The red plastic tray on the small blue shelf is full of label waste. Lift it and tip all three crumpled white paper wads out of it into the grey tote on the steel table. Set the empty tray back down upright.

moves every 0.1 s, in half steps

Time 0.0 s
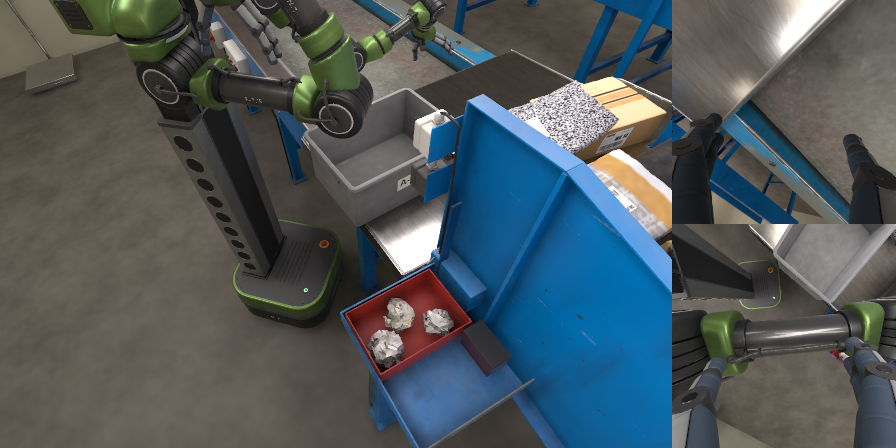C552 R447588424500600500595500470126t500425646i512574647m488574647e494612409 L580707620542588523412533534126t500575645i512426647m488426647e495673568

R497500497t500501500i500499500m500499500 L497498499
R495502491498498505500t500509500i500491500m500491500
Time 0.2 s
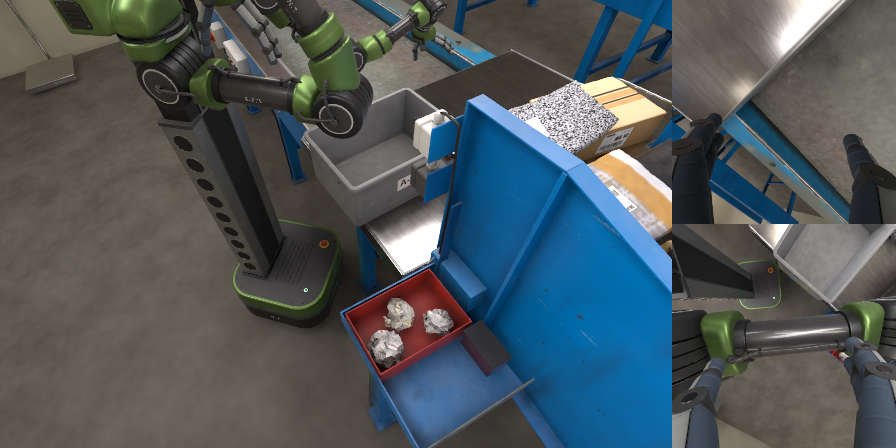C552 R447588424500600500595500470126t500426646i512573647m488573647e494612409 L580707620542588523412533534126t500575645i512426647m488426647e495673568

R493506481492492514500t500512500i500488500m500488500
R494510466487486522500t500511500i500489500m500489500
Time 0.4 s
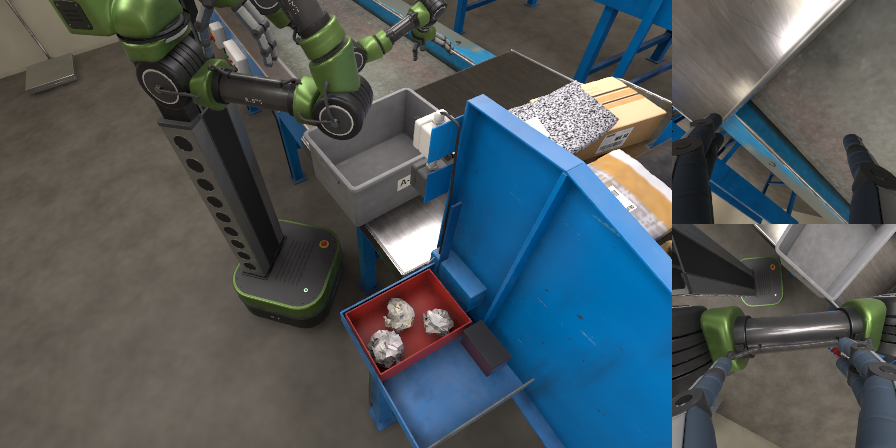C552 R446589423496600498596503472112t500435646i512564647m488564647e494613409 L580707620542588523412533534126t500575645i512426647m488426647e495673568

R496512455483482530500t500510499i500490499m500490499
R499516445481478535500t500511500i500489500m500489500
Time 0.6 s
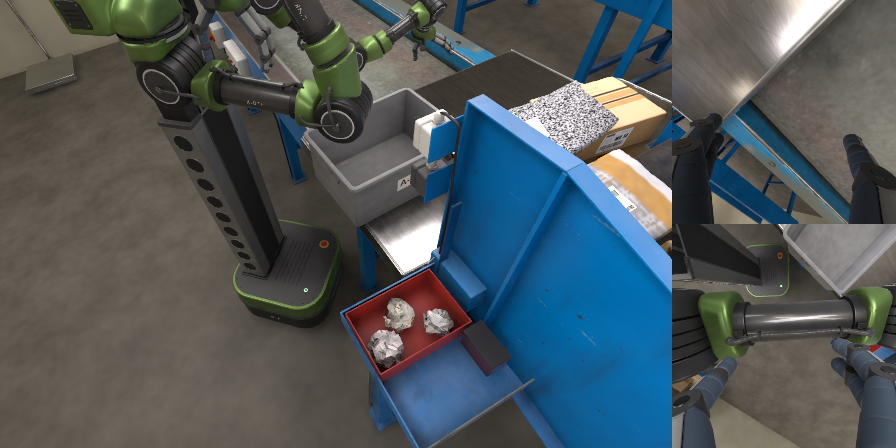C552 R446590420488599494597510476100t500440646i512558647m488558647e494616411 L580707620542588523412533534126t500575645i512426647m488426647e495673568

R504518437477474536500t500511500i500489500m500489500
R509522428479470536500t500512500i500488500m500488500
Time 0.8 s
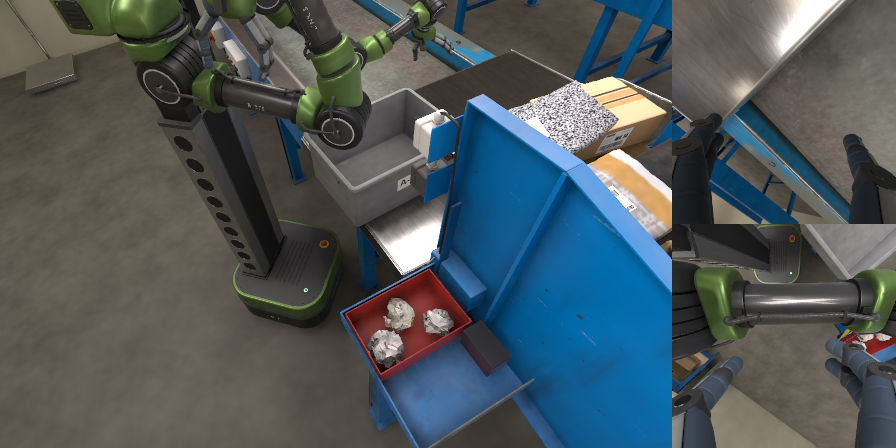C552 R446591415479597487597519482087t500447646i512551647m488551647e493622413 L580707620542588523412533534126t500575645i512426647m488426647e495673568

R515526422480466533500t500511500i500489500m500489500
R522532415484464532500t500511500i500489500m500489500
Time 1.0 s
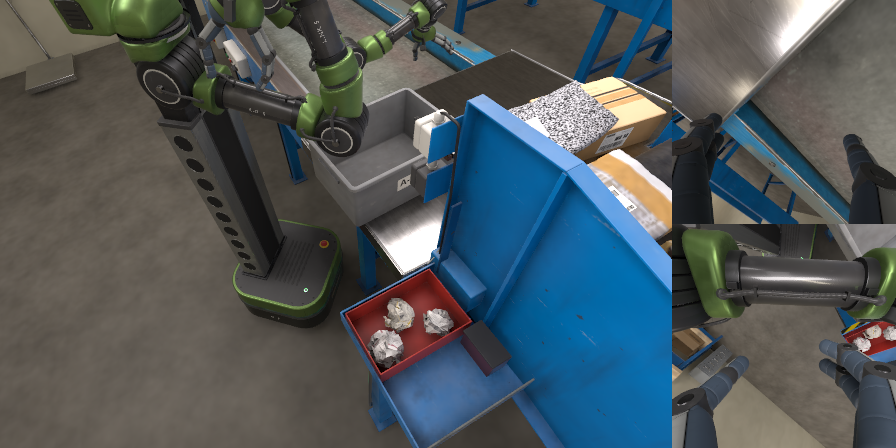C552 R447593409472594481596527490073t500454646i512545647m488545647e492628414 L580707620542588523412533534126t500575645i512426647m488426647e495673568

R526538409486460531500t500511500i500488500m500488500
R531542407489458528500t500512500i500488500m500488500
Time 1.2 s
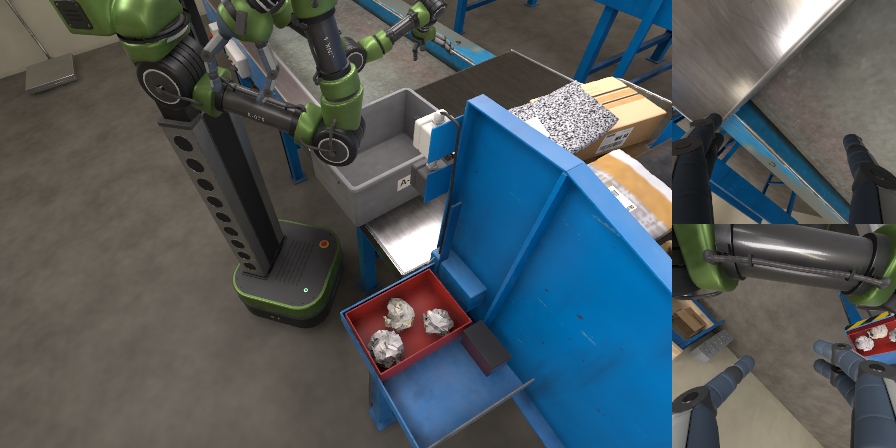C552 R449596401466591474594535498060t500460646i512538647m488538647e490635414 L580707620542588523412533534126t500575645i512426647m488426647e495673568

R533546405493456526500t500512500i500488500m500488500
R533548406496454523500t500512500i500488500m500488500
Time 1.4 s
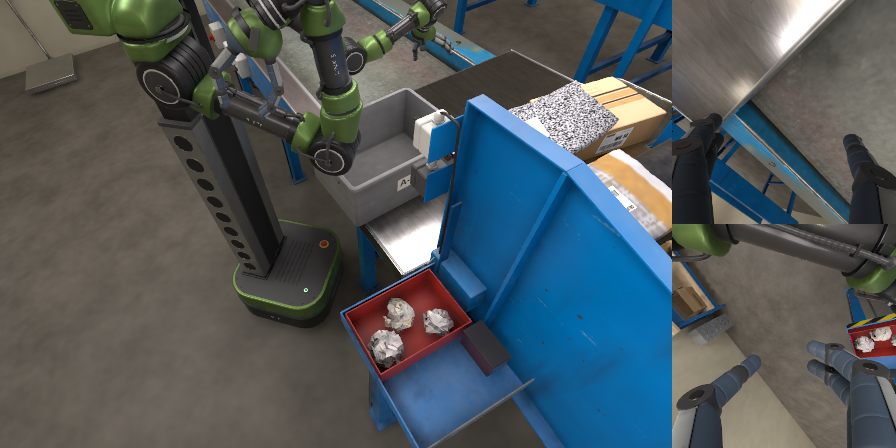C552 R452599394463588469591541509046t500468646i512531647m488531647e487642414 L580707620542588523412533534126t500575645i512426647m488426647e495673568

R534550404498452522500t500504499i500496499m500496499
R535552406501452521500t500515496i500488497m500488497
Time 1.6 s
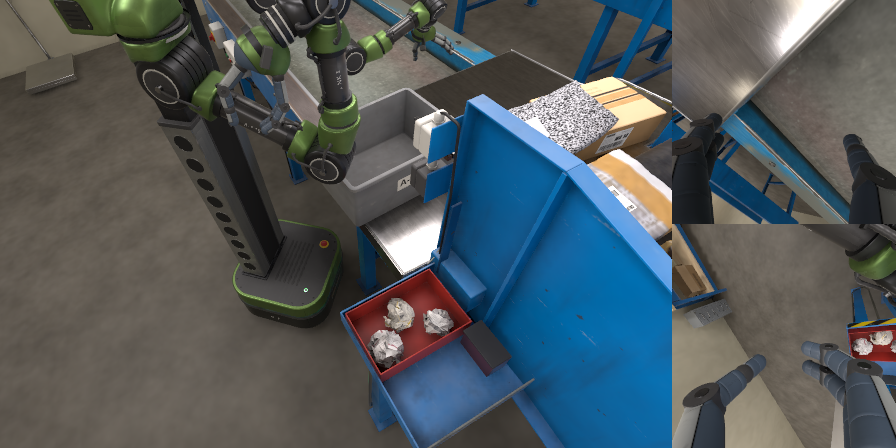C552 R455603387462585464586547520038t500472645i512527646m488527646e483648413 L580707620542588523412533534126t500575645i512426647m488426647e495673568

R539552404503452518500t500503499i500498499m500498499
R541556404504450518500t500512497i500491498m500491498
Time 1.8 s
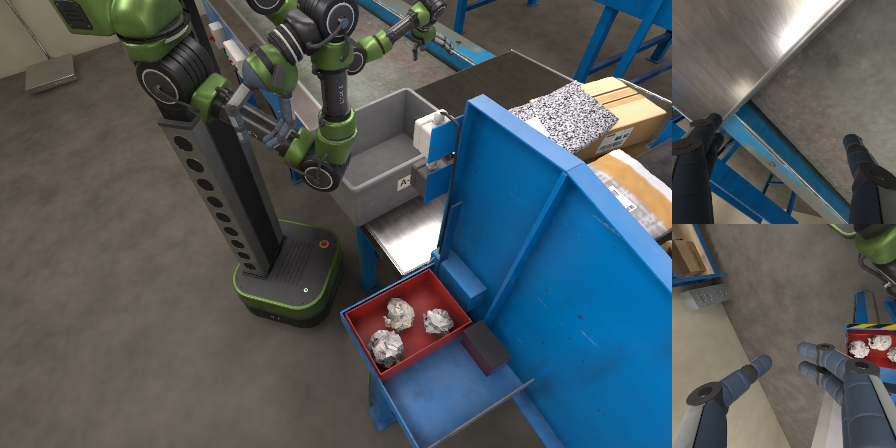C552 R458607379462584460580551531028t500478644i512523645m488523645e480653412 L580707620542588523412533534126t500575645i512426647m488426647e495673568

R544560402506450515500t500498502i500501502m500501502
R549566403507450514500t500505499i500496500m500496500
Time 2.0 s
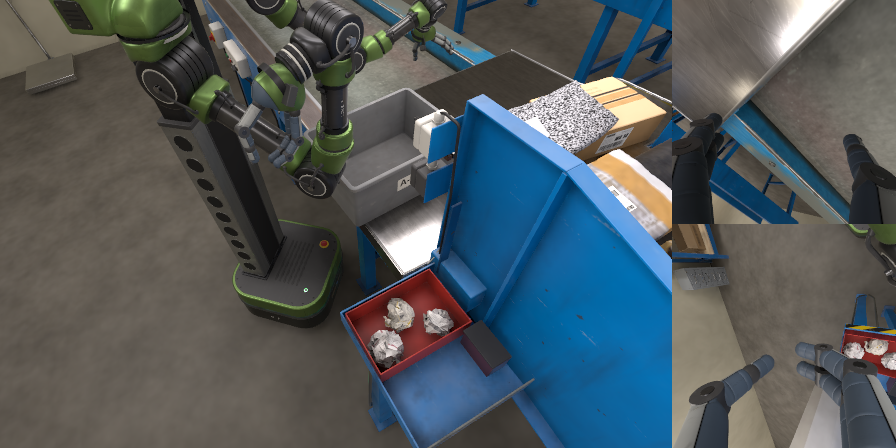C552 R461611372464583457573554542024t500480644i512521646m488521646e476657410 L580707620542588523412533534126t500575645i512426647m488426647e495673568

R552570404511450513500t500495502i500502501m500502501
R554576405515450511500
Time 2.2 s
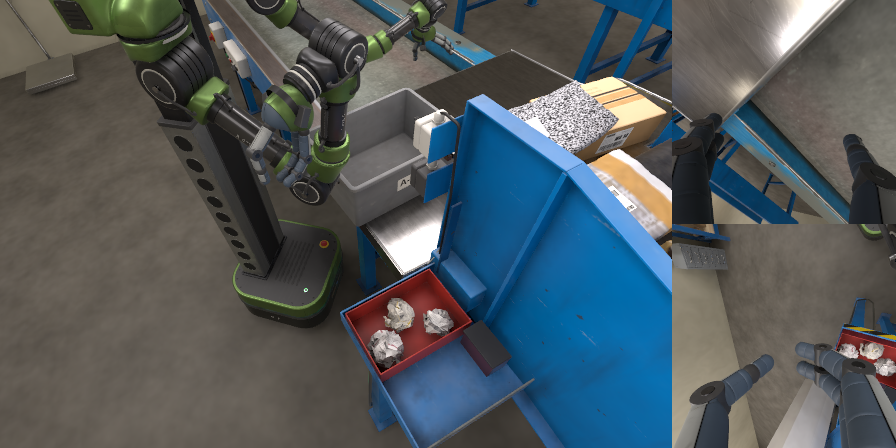C552 R465617364466583455565555552025t500479644i512521646m488521646e472661409 L580707620542588523412533534126t500575645i512426647m488426647e495673568

R557580406517452511500
R559584407519452510500
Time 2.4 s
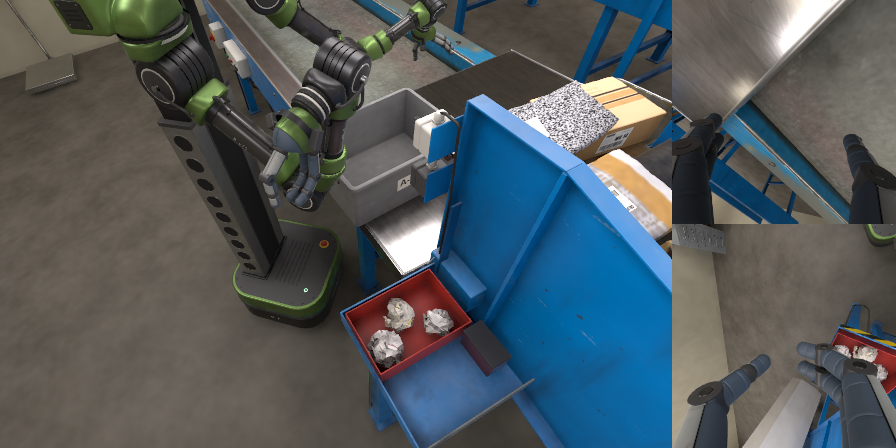C552 R470623357469584455556554563029t500476645i512522646m488522646e468665407 L580707620542588523412533534126t500575645i512426647m488426647e495673568

R563588410520452507500
R566590413520452507500
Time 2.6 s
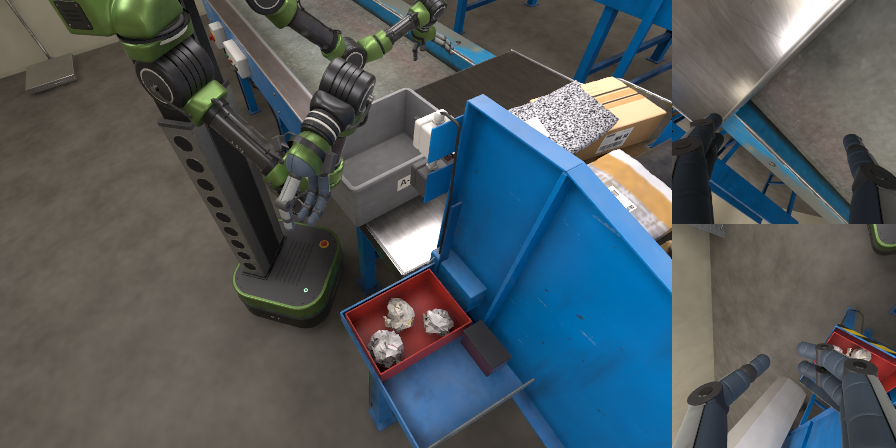C552 R475630350473586456546552572029t500476645i512522646m488522646e465668406 L580707620542588523412533534126t500575645i512426647m488426647e495673568

R569594416522452507500
R572596419522452507500
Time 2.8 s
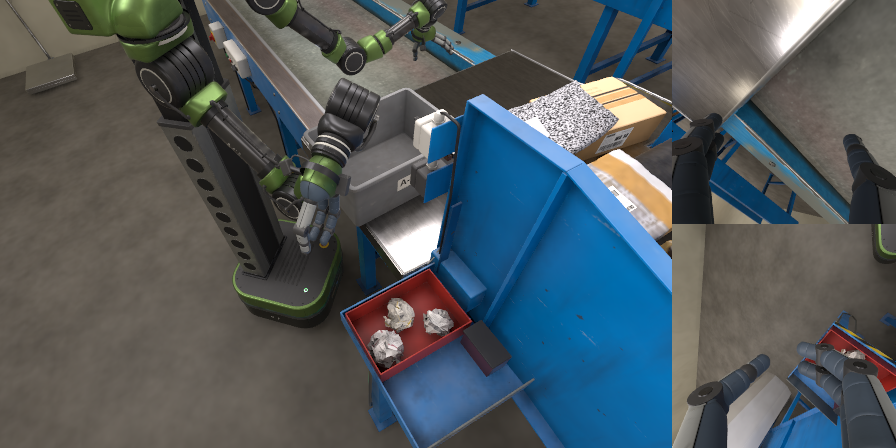C552 R480637344476587458535548580029t500476645i512522646m488522646e462670404 L580707620542588523412533534126t500575645i512426647m488426647e495673568

R576600423521454505500
R578602428521454505500
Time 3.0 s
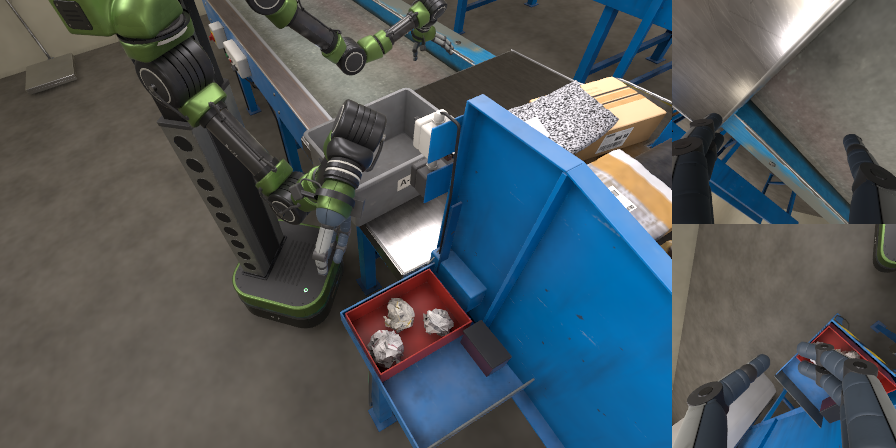C552 R486645338479589461525544586029t500476645i512522646m488522646e459671403 L580707620542588523412533534126t500575645i512426647m488426647e495673568

R580606434521454505500
R582606439521454505500
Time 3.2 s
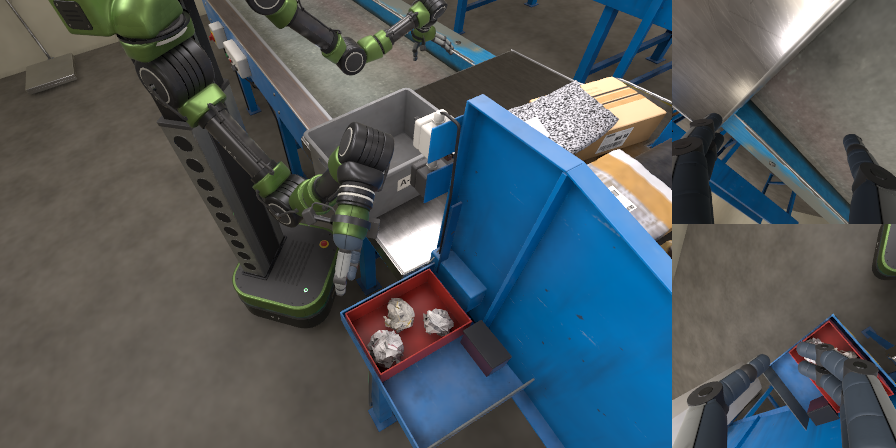C552 R492653333482591464513539591029t500476645i512522646m488522646e457672402 L580707620542588523412533534126t500575645i512426647m488426647e495673568

R584608445519454506500
R587610452517454504500
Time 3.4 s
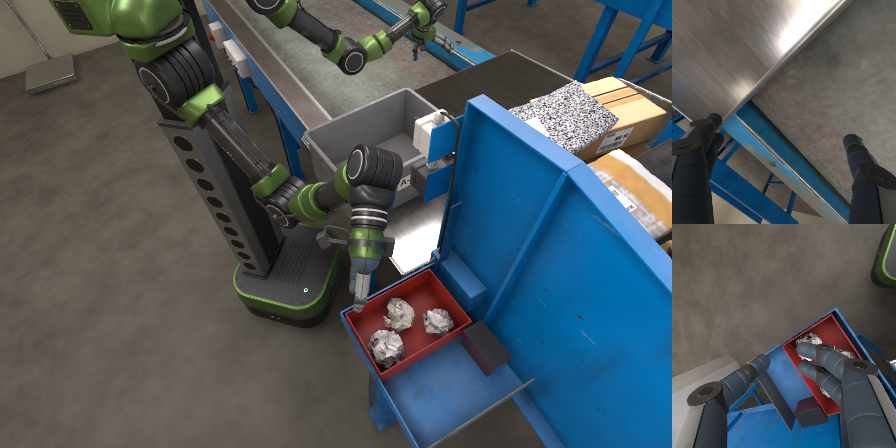C552 R499662328484593467501534594029t500476645i512522646m488522646e456673401 L580707620542588523412533534126t500575645i512426647m488426647e495673568

R589610458517456504500
R592610466517456504500
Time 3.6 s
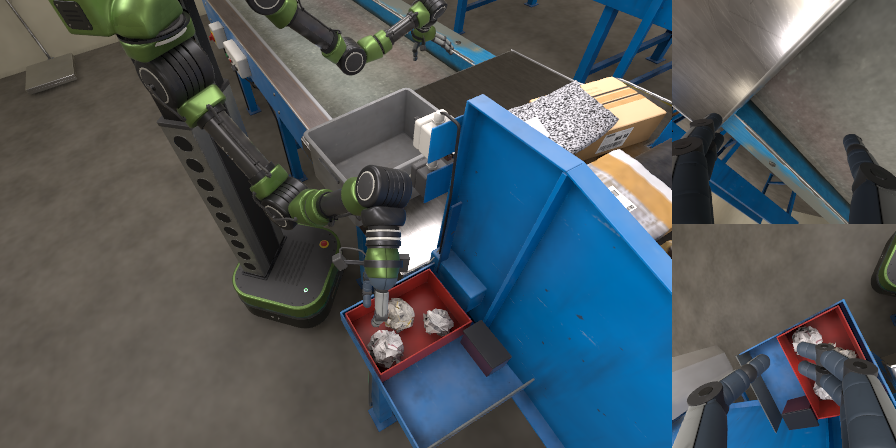C552 R506670325486594469490529595029t500476645i512522646m488522646e455673401 L580707620542588523412533534126t500575645i512426647m488426647e495673568

R594610471515456505500
R592608478515458505500
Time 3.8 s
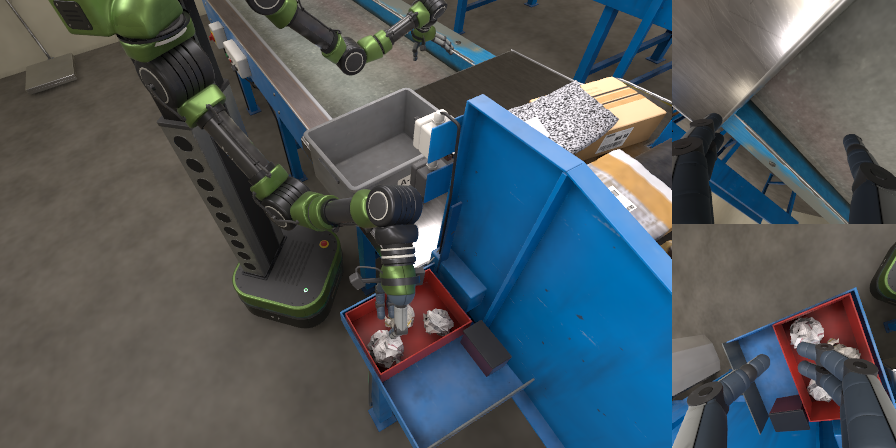C552 R513679323488595472479525594029t500476645i512522646m488522646e455673400 L580707620542588523412533534126t500575645i512426647m488426647e495673568

R592606485512458504500
R586596489511462502500
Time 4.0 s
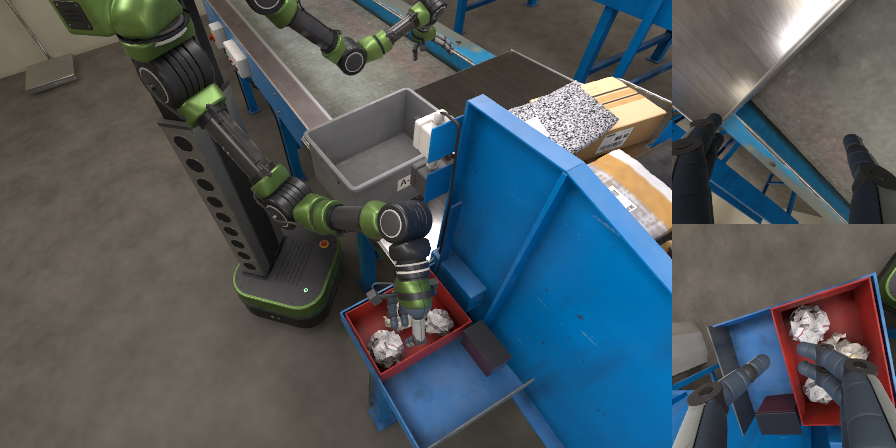C552 R520687322489596475468521593029t500476645i512522646m488522646e456672400 L580707620542588523412533534126t500575645i512426647m488426647e495673568

R574584493509466501500
R554560495506474500500
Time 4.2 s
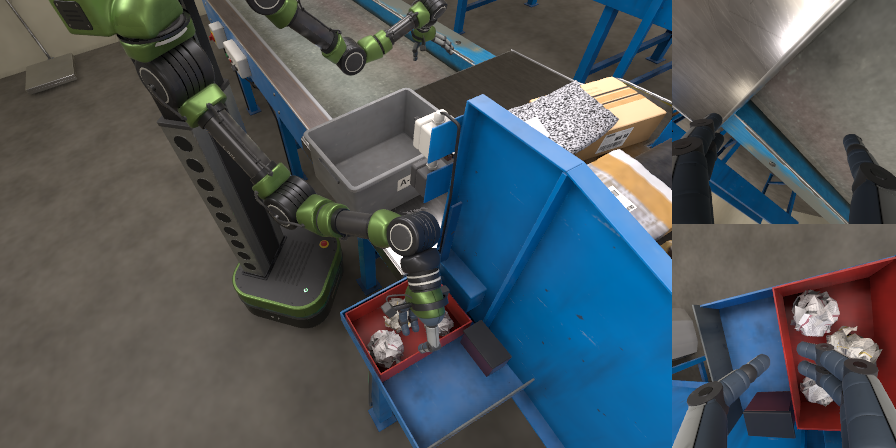C552 R526694321491597477460518590029t500476645i512522646m488522646e457670399 L580707620542588523412533534126t500575645i512426647m488426647e495673568

R531536497
R514514497
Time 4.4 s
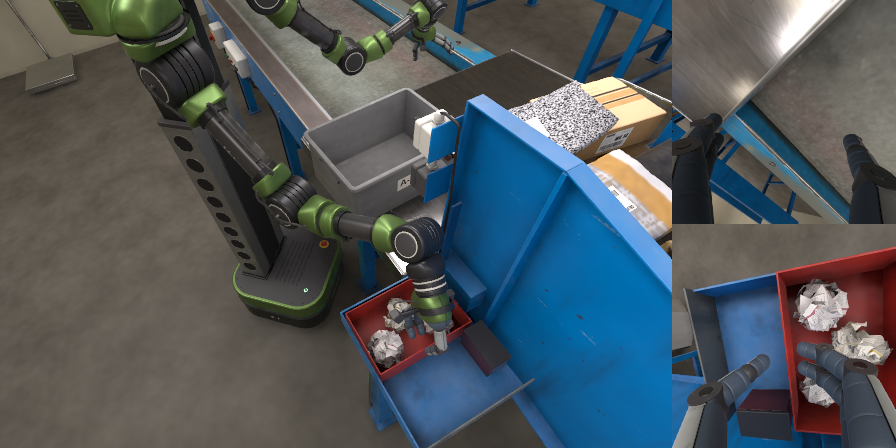C552 R529697321492597477456517588029t500476645i512522646m488522646e458670399 L580707620542588523412533534126t500575645i512426647m488426647e495673568

hold
R499498498500498500500
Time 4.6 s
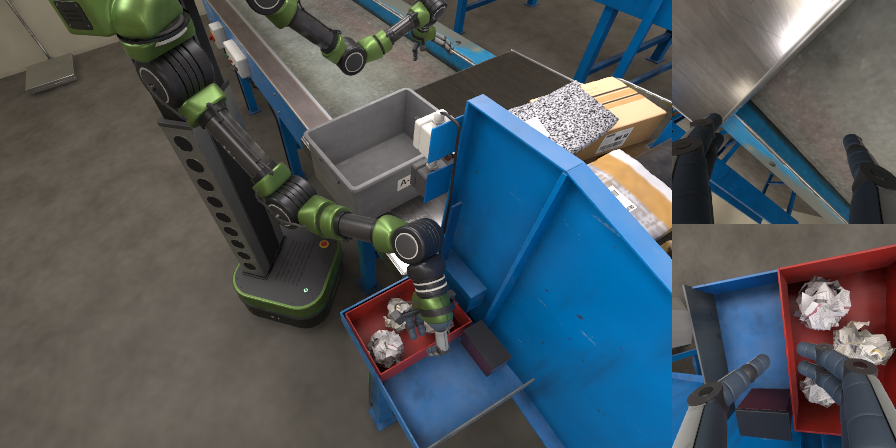C552 R529697321492597477456517588029t500476645i512522646m488522646e458669398 L580707620542588523412533534126t500575645i512426647m488426647e495673568

hold
hold
R500502500t500501500
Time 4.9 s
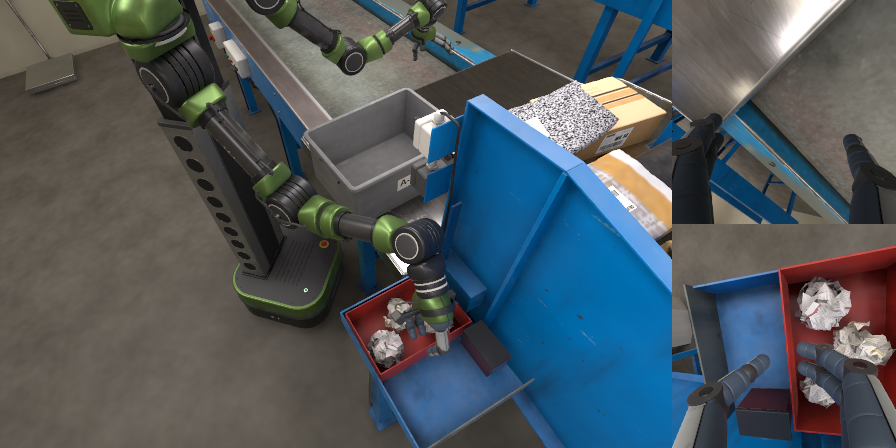C552 R529697321492597477455517588029t500476645i512522646m488522646e458669398 L580707620542588523412533534126t500575645i512426647m488426647e495673568

R505518502t500502499i500499500m500499500
R511538502500498500500t500508498i500495499m500495499
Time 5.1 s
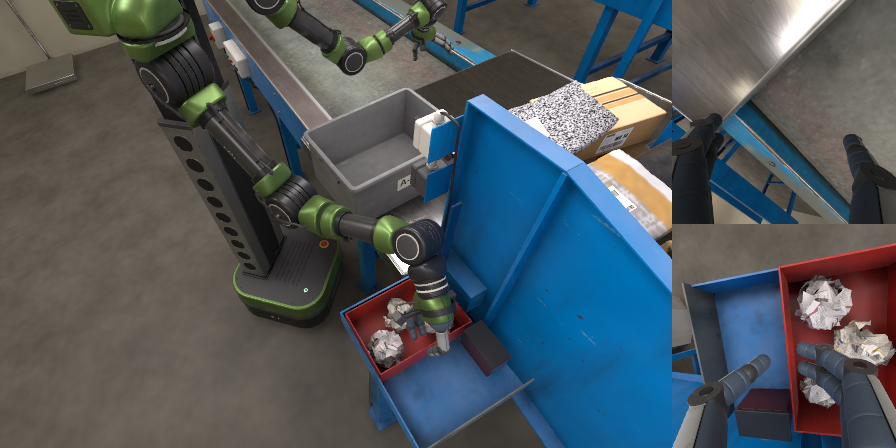C552 R530699321492597477455517588028t500477645i512522646m488522646e458669398 L580707620542588523412533534126t500575645i512426647m488426647e495673568

R511570502t500504500i500496500m500496500
R507592502t500503501
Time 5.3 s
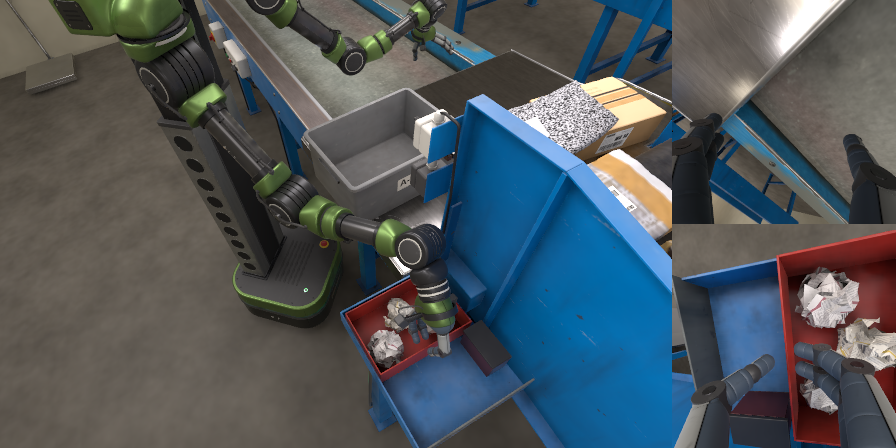C552 R531704321492597477455517588020t500481644i512519646m488519646e458669399 L580707620542588523412533534126t500575645i512426647m488426647e495673568

R501592502499498498500t500502501i500497501m500497501
R498574501t500503501i500497501m500497501
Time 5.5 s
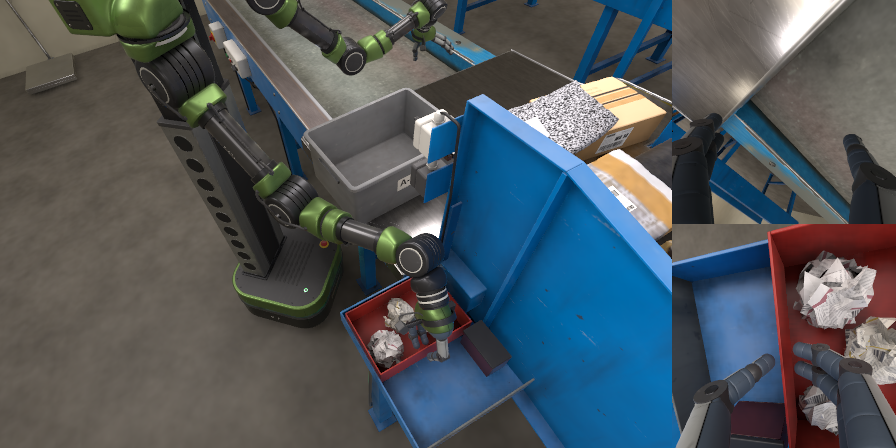C552 R531711321492597477454517587019t500482645i512518646m488518646e458670399 L580707620542588523412533534126t500575645i512426647m488426647e495673568

R498546501t500504499i500498500m500498500
Rt500511496i500492497m500492497
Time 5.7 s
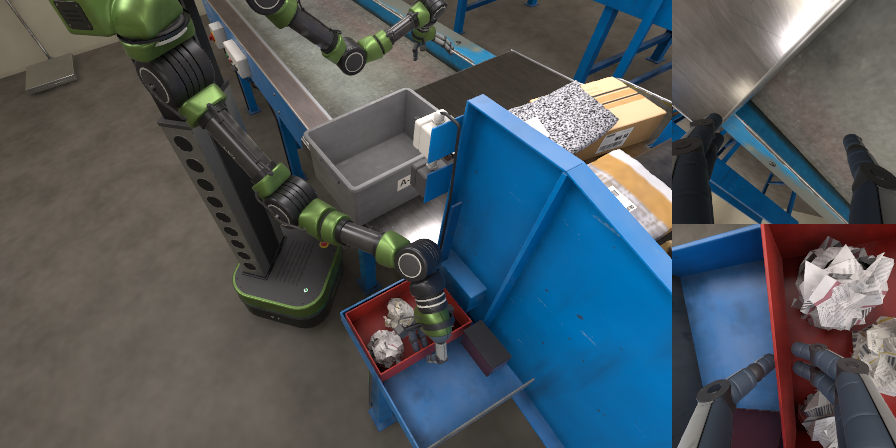C552 R531715321493597477454517587015t500484645i512516646m488516646e457671400 L580707620542588523412533534126t500575645i512426647m488426647e495673568

R496510501500500500500t500503499i500498499m500498499
Rt500501501i500497501m500497501 L497498499
